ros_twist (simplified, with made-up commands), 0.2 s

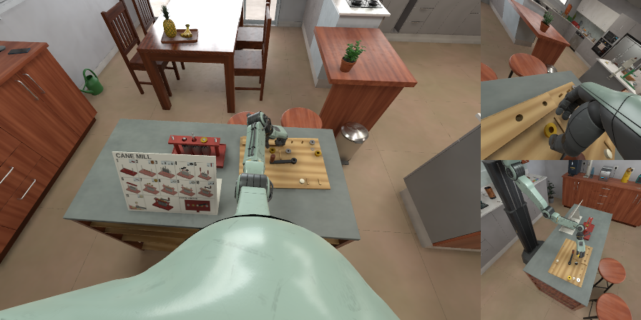R 783 -32 80, 0 1 -100, 56 -83 -1, 43, tips 19 25 148, 30 87 150, 9 87 150, -14 49 80. Base. Head 11 56. Camera 101 13 906, 55 11 -83, 19 -98 0

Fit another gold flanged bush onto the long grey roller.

twist: {linear: {x: 0.006, y: -0.019, z: -0.045}, angular: {x: 0.00, y: 0.00, z: -0.03}}
gripper: {position: 0.042}
thumb: {thumb_x: 0.000, thumb_y: 0.000, thumb_z: 0.000}
index: {index_x: 0.000, index_y: 0.000, index_z: 0.000}
middle: {middle_x: 0.000, middle_y: 0.000, middle_z: 0.000}
ring: {ring_x: 0.000, ring_y: 0.000, ring_z: 0.000}
cmd_vel: {linear: {x: 0.000, y: 0.000}, angular: {z: 0.00}}
head: {pan: 0.00, tilt: 0.00}
